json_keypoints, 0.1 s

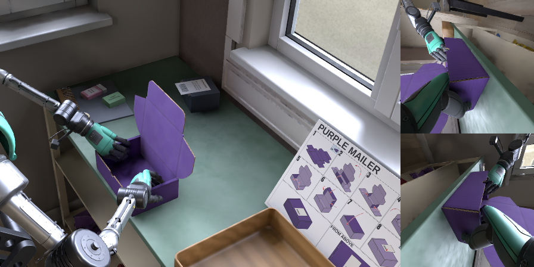R 503 -108 39, 71 0 -70, 0 100 -1, 3, tips 14 36 124, 19 54 124, 4 55 125, -12 55 121, -28 54 110. L 501 117 29, 71 0 -70, 0 100 -1, 3, tips 8 -34 123, 22 -52 125, 4 -53 125, -12 -53 121, -30 -52 110. Base. Camera -32 -1057 1141, 45 64 -62, 83 -55 5
{"right": {"points": [417.7, -107.4, 123.3, 502.9, -119.6, 38.8, 502.9, -96.3, 38.7], "thumb": [14.0, 36.2, 123.8], "index": [18.7, 54.3, 124.3], "middle": [3.7, 54.6, 124.5], "ring": [-12.2, 54.7, 121.4], "little": [-28.2, 54.2, 109.6]}, "left": {"points": [415.9, 116.8, 113.2, 501.2, 128.2, 28.8, 501.3, 104.9, 28.9], "thumb": [7.6, -34.0, 123.0], "index": [21.6, -51.8, 124.8], "middle": [4.2, -52.7, 124.7], "ring": [-12.2, -53.2, 121.1], "little": [-30.2, -52.4, 109.7]}, "base": [0.0, 0.0, 0.000]}

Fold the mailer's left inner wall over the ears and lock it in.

{"right": {"points": [418.8, -107.7, 123.0, 503.9, -118.3, 38.5, 504.0, -98.3, 38.4], "thumb": [20.9, 75.0, 102.8], "index": [19.7, 36.0, 115.6], "middle": [4.7, 44.5, 119.5], "ring": [-12.0, 49.9, 119.8], "little": [-27.3, 52.0, 108.9]}, "left": {"points": [417.0, 116.5, 112.9, 502.3, 126.2, 28.5, 502.4, 106.2, 28.6], "thumb": [16.6, -73.0, 104.0], "index": [19.3, -32.1, 114.5], "middle": [4.8, -43.1, 119.6], "ring": [-11.7, -49.6, 119.3], "little": [-27.2, -48.5, 108.7]}, "base": [0.1, 0.0, 0.000]}
